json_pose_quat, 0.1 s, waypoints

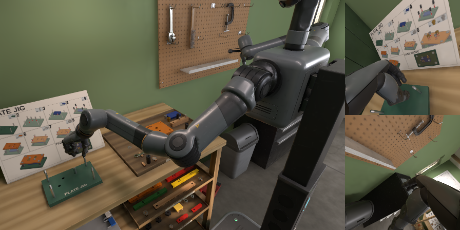R 474 -470 306, -5 -36 -93, 49 -82 29, 96, tips 17 -13 122, 29 106 123, 6 107 125, -18 107 121. L 548 636 110, 3 1 -100, -83 -55 -3, 22, tips 17 -28 124, 25 -66 125, 6 -66 124, -13 -40 66. Base. Camera -226 828 687, 64 -59 -49, -67 -74 1
{"right": {"position": [0.474, -0.470, 0.306], "rotation": [0.171, 0.951, 0.246, -0.071], "gripper": 0.096, "thumb": [0.017, -0.013, 0.122], "index": [0.029, 0.106, 0.123], "middle": [0.006, 0.107, 0.125], "ring": [-0.018, 0.107, 0.121]}, "left": {"position": [0.548, 0.636, 0.110], "rotation": [0.013, -0.881, 0.474, -0.012], "gripper": 0.022, "thumb": [0.017, -0.028, 0.124], "index": [0.025, -0.066, 0.125], "middle": [0.006, -0.066, 0.124], "ring": [-0.013, -0.040, 0.066]}, "base": [0.000, 0.000, 0.000]}

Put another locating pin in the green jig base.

{"right": {"position": [0.474, -0.469, 0.306], "rotation": [0.172, 0.951, 0.246, -0.073], "index": [0.029, 0.106, 0.124]}, "left": {"position": [0.550, 0.606, 0.116], "rotation": [0.006, -0.883, 0.469, -0.010], "gripper": 0.023, "thumb": [0.016, -0.028, 0.124], "middle": [0.006, -0.067, 0.124]}}
